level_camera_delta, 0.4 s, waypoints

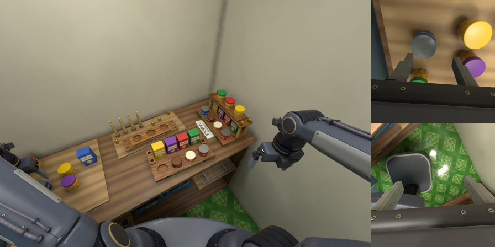R 293 494 255, 0 100 0, 100 0 -1, 110. L -632 618 257, 1 100 0, 89 0 47, 69. Base. Head 1 46. Camera 726, 0 73 69, 100 0 0

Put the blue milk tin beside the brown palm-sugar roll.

R501500500 L478523496500497501500 B500500500
